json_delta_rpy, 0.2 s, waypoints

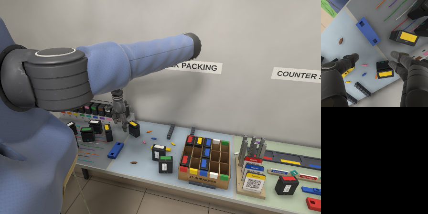R 664 -204 168, -1 0 -100, 82 57 0, 85, tips 0 -55 177, 15 53 178, -15 53 178. Base. Camera -378 -494 923, 86 4 -51, 4 -100 -1

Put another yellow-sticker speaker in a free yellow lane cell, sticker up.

{"arm": {"position": {"x": 31.4, "y": 54.0, "z": -0.7}, "rotation": {"roll": 0.3, "pitch": -0.2, "yaw": -5.7}, "thumb": {"thumb_x": 0.0, "thumb_y": -0.3, "thumb_z": 0.0}, "index": {"index_x": 0.0, "index_y": -0.3, "index_z": -0.2}, "middle": {"middle_x": 0.0, "middle_y": -0.3, "middle_z": 0.0}}}
